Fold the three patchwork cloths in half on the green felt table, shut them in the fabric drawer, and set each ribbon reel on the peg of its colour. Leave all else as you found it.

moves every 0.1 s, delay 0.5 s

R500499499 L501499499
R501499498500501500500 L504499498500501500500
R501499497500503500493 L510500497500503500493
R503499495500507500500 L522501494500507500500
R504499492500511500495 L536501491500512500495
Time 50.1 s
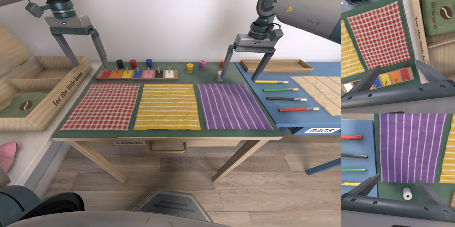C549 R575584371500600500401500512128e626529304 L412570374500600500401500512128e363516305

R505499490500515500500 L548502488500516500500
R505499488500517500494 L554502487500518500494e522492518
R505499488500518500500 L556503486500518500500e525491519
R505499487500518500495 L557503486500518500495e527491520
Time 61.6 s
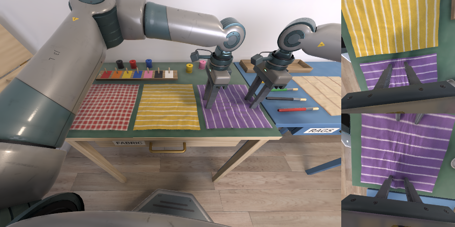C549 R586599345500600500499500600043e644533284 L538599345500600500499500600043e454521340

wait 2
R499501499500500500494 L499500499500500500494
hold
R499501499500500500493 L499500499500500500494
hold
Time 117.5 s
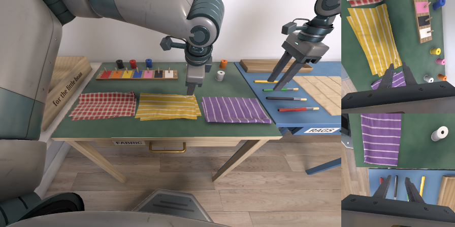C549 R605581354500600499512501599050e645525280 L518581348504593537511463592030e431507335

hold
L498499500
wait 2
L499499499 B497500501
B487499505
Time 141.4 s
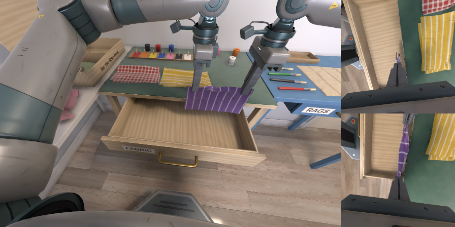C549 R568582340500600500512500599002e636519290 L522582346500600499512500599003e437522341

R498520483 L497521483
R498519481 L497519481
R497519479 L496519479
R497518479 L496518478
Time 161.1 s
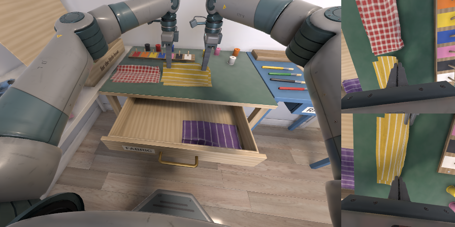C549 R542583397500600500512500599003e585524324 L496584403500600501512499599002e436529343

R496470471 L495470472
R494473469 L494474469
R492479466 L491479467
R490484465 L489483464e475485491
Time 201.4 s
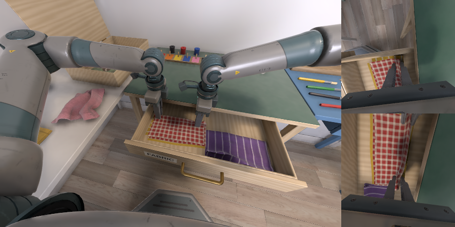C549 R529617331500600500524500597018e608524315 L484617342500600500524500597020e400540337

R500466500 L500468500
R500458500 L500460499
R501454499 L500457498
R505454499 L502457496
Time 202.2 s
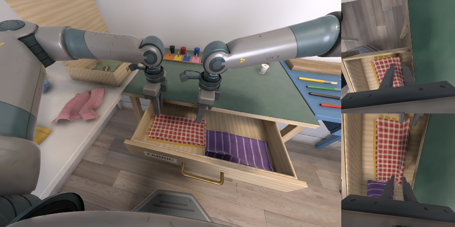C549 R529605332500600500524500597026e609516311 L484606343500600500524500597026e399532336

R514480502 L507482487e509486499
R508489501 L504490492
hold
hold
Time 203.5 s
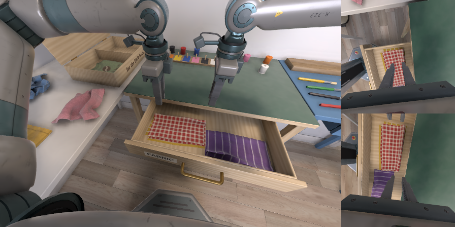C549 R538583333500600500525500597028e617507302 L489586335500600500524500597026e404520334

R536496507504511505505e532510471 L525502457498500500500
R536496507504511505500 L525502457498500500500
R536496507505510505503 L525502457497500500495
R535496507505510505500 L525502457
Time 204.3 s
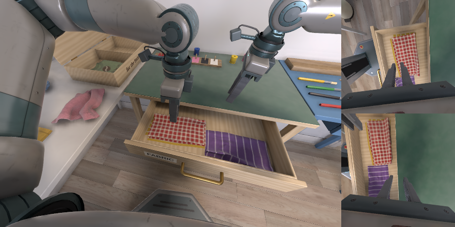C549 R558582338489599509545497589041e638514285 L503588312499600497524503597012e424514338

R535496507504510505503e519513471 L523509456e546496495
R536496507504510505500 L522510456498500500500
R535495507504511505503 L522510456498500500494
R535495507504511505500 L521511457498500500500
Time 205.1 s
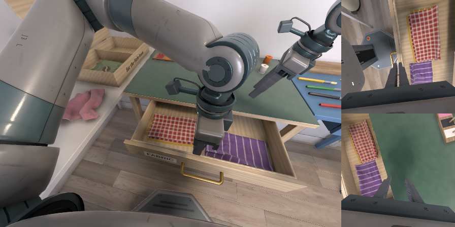C549 R584579343480595523566496575052e653524265 L521592281498600493524508597000e455509336

R535495508505511505500 L503545489
R535495507504511505500e507508479 L500546494
R533496506503510505503e506508481 L498544497
R526496505503508504500 L498535497e511521502
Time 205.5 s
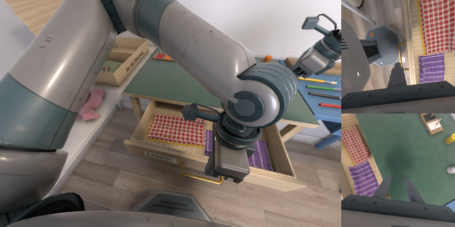C549 R597578346477593530575497566057e657529256 L527600269497600490524510597000e470512333

R518497503 L499525498e508514501
R510498502502503501500 L499513499
R504498500
hold
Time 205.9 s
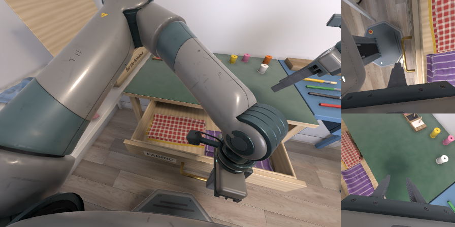C549 R607577349476590536582499557060e660533248 L528613266497599490524510597000e477521334

hold
hold
hold
L500499499
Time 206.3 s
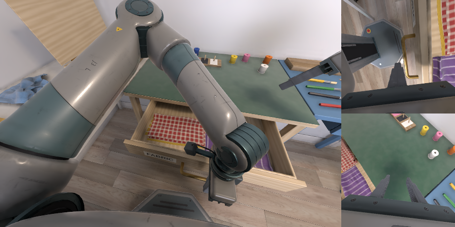C549 R614576350475588540585500552060e661534246 L528622266497599490524510597000e479525334

R498499499
R497498500
hold
hold
R499499499
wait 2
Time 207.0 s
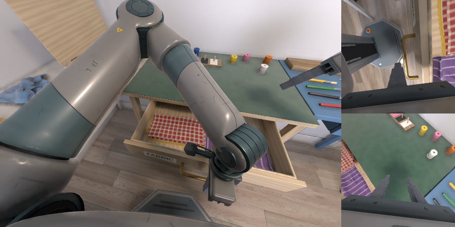C549 R614576350475588541586500552060e661534246 L528622266497599490524510597000e479525334

L499499502
L500499505
L501500508
L502500511501500500500
L503500514502500500500
L504499518502500499500
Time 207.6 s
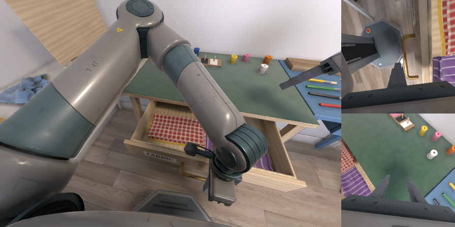C549 R613576350475588541586500552060e661534246 L528622266497599490524510597000e479525334

L506499526503500499500
L507499532504500499500
L508499536505500499500
L508499536505500499500
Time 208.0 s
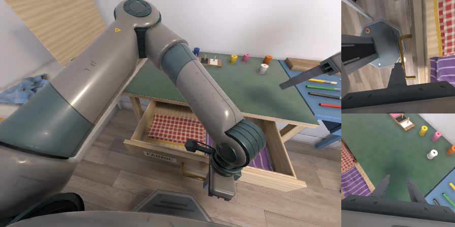C549 R613576350475588541586500552060e661534246 L528622269497599490524510596000e478525335

L509499537505500499500
L509499537505500498500
L509499538505500498500
L509499538505500498500
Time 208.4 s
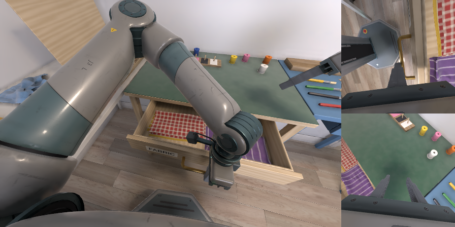C549 R613576350475588541586500552060e661534246 L530622277498600492524509597000e474525337

L509499538505500499500
L509498538505500499500e493496501
L509498537505501499500
L509498538505501498500
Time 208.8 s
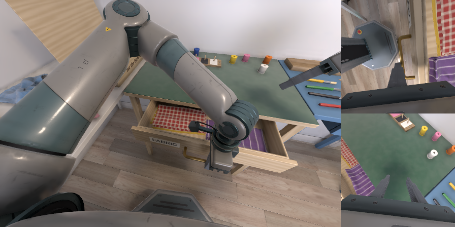C549 R613576350475588541586500552060e661534246 L533622287499600495524505597000e470525338

L509498538505500498500
L509498538505500498500
L509498538505500499500
L509498537505500499500
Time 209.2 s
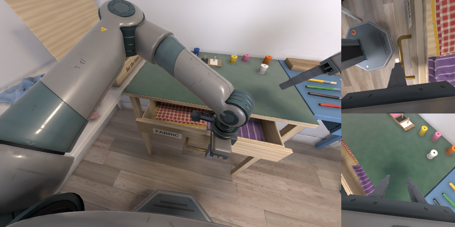C549 R614576350475588541586500552060e661534246 L536622299499600498524502597000e467525339

L509498537505500498500
L509498537505501498500e497497500
L508498536505501498500e498498500
L508498534505500499500
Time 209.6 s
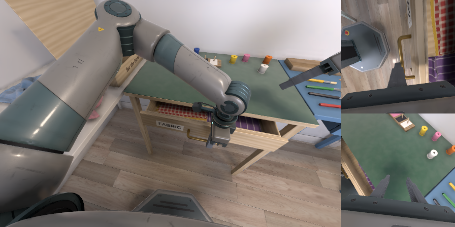C549 R614576350475588541586500552060e661534246 L538622309500600501524499597000e465526340

L507498530505500499500
L506498527
L505497523504500498500
L505497521
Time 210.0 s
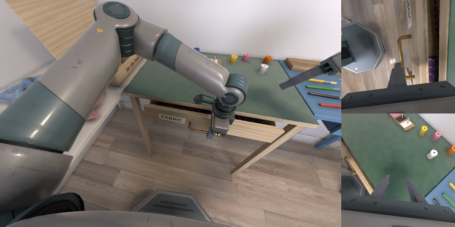C549 R614576350475588541586500552060e661534246 L541622319501600504524496597000e464526340

L504497518
L503497516503501499500
L503497513503501499500
hold
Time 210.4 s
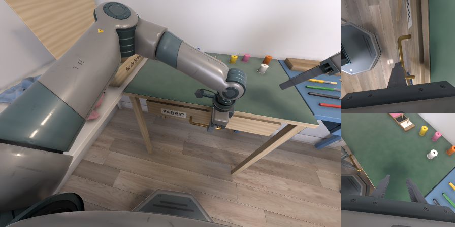C549 R614576350475588541586500552060e661534246 L543622326501600507524493597000e464527340

L502497508503500499500
hold
L501497506
hold
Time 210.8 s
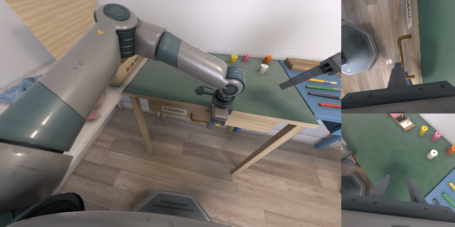C549 R614576350475588541586500552060e661534246 L544622330502600508524492597000e463528341

hold
L501497507
L502497508
L502497510
L502497510
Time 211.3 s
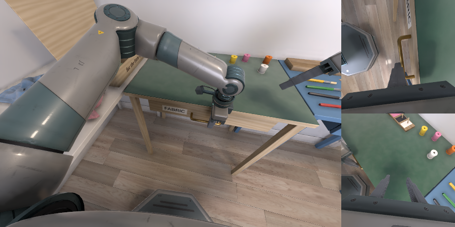C549 R614576350475588541586500552060e661534246 L544622331502600508524491597000e463528341

L502497509
L502497509
hold
hold
hold
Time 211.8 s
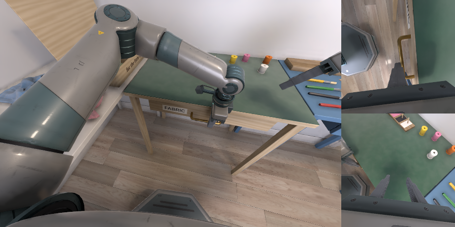C549 R614576350475588541586500552060e661534246 L544622332502600508524492597000e463528341

L500494503
L498490496502501499500
L494481483501501500500
L489471470499501500500e495477495
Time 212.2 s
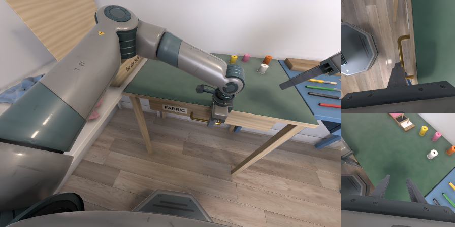C549 R614576350475588541586500552060e661534246 L544622332502600508524492597000e463528341

L483462467497500501500
L479453475496500501500
L476447485495500501500
L474445490495500501510
L469448493496500501507e467474495
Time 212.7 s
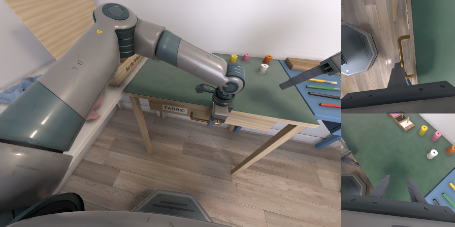C549 R613576350475588540586500552060e661534245 L543618327502600508524492597000e462525339

L463454495496500501508e462476494
L455463499
L448473501498500501521
L443480504
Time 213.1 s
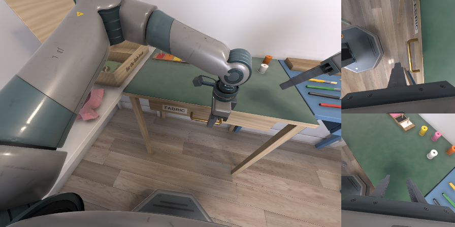C549 R613576350475588541586500552060e661534246 L537604321501600504524496597000e454515338

L442483504500500501512
L441485505e441496491
L441485504500500500512e441497488
L441485504e440499485
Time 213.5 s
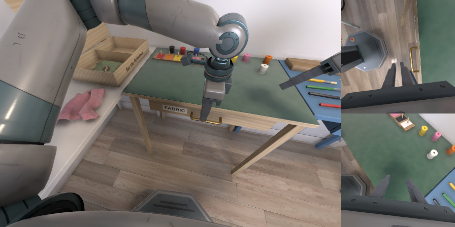C549 R613576350475588541586500552060e661534246 L522588321501600500524500597029e439507336

L441485504500500500512e441502483
L441485505500500501500e442504481
L441485505500500501511e442505478
L442485504
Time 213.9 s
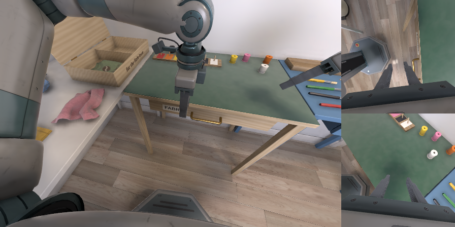C549 R614576350475588541586500552060e661534245 L505583322500600500524500597053e418506333

L446486504500500501504
L456489503
L469492502
L483496501
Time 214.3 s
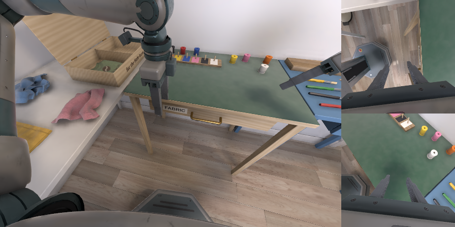C549 R614576350475588541586500552060e661534245 L485578324501600500524500597076e398507327

hold
hold
L499499499
hold
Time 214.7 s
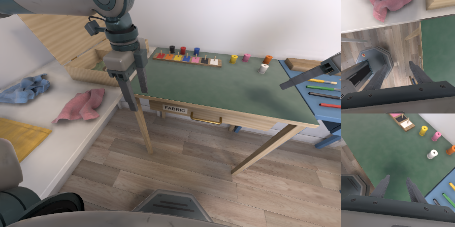C549 R614576350475588541586500552060e662535246 L469574325500600500524500597080e383510320

hold
hold
hold
L498500499
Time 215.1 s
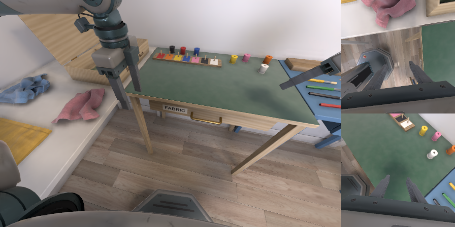C549 R614576350475588541586500552060e661534246 L466573326500600500524500597080e381510319

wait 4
B503500500
B510499500
B522497500
B534496500
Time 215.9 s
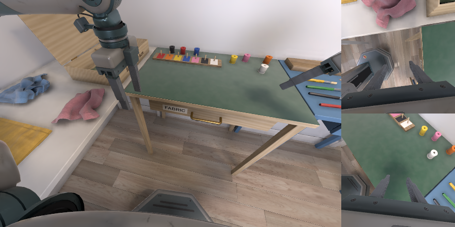C549 R614576350475588541586500552060e661534246 L465573325500600500524500597080e381510319

B544495500
B552494500
L499499499 B557493500
B560492500
B560492500
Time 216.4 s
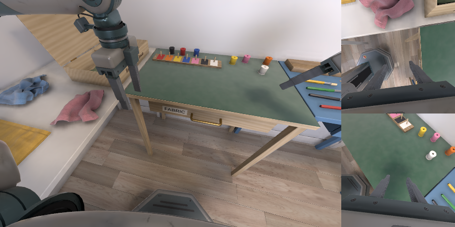C549 R614576351476588541586500552060e662535249 L465573326500600501524500597080e382510322

B559493500
B555494500
B548494500
B539495500
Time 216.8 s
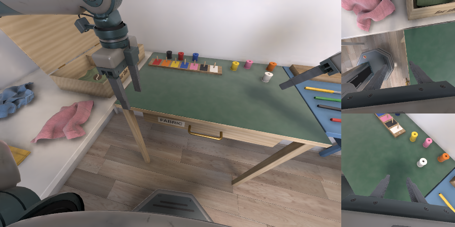C549 R614576350476588541586500552060e662534246 L465574326500600500524500597080e381510319

B528496500
B516498500
hold
hold
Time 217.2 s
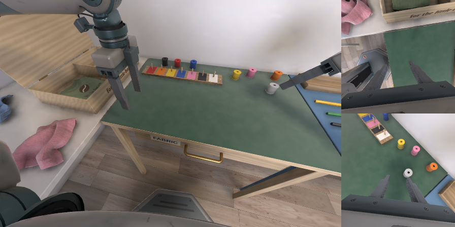C549 R614576350475588540586500552060e661534245 L465574325500600500524500597080e381510318

hold
hold
hold
hold
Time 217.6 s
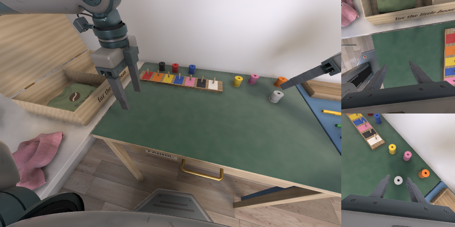C550 R614576349475588540586500552060e661534244 L465573325500600500524500597080e380510318

hold
hold
R499502500
R499507501
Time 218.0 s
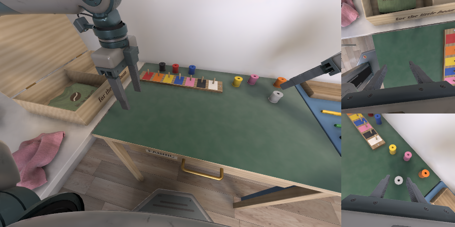C549 R614576350475588541586500552060e661534246 L465573326500600500524500597080e381510319

R499515503
R499521505
R499526505
R499529505
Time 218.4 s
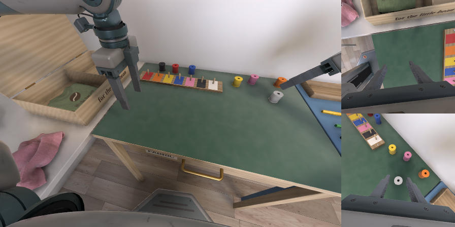C549 R614576350475588541586500552060e661535246 L465573325500600500524500597080e381510319

R499529503
R499528501
R499522499
R499515499
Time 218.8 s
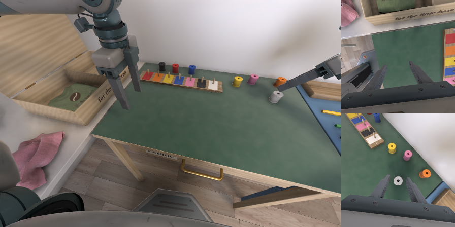C549 R614583352475588540586500552060e662536246 L465573326500600500524500597080e381510319

hold
R499502499
R499500499
R499499499500500500496
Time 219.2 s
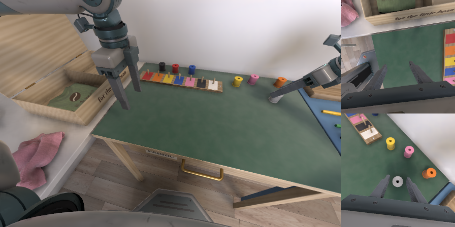C549 R614593353475588540586500552060e662539247 L465573325500600500524500597080e381510319

hold
hold
R499499499500500499496
hold
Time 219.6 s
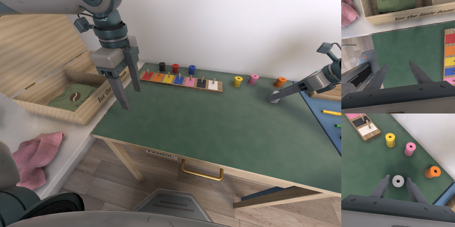C549 R614595353475588541586500552060e662540246 L465573325500600500524500597080e381510319

R499499499500500500496
hold
R500498500500500500496
hold
